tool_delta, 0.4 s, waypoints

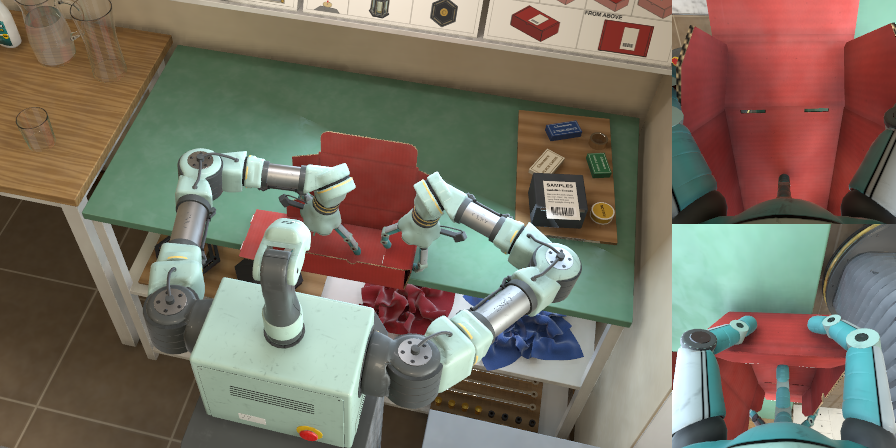R 145 1498 1093, -16 98 12, -69 -2 -73, 72, tips 0 -43 147, 35 18 146, -44 23 146. L -80 1529 1151, -24 97 9, -26 -15 95, 142, tips 0 108 127, 93 -53 130, -95 -55 129. Base. Camera 1553, -1 79 62, 100 1 0

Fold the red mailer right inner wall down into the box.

R495501500499504498499t500501500i498500500m502500500 L500496508502504502500t500500501i501498498m500497498
